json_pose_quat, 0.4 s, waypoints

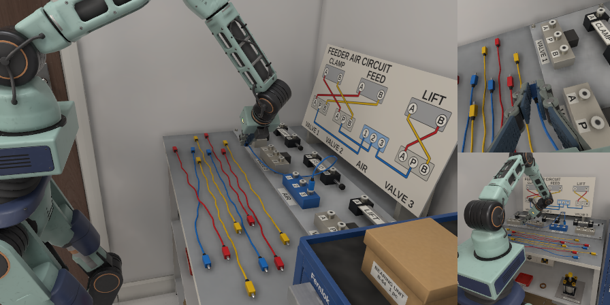R 585 172 73, 0 71 -70, 100 0 0, 12. Base. Camera 272 -794 504, 23 87 -43, 97 -25 2
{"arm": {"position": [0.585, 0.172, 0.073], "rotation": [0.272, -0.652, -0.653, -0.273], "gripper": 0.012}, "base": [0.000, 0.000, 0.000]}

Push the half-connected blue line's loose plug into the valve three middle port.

{"arm": {"position": [0.603, 0.084, 0.128], "rotation": [0.155, -0.595, -0.780, -0.118], "gripper": 0.000}}
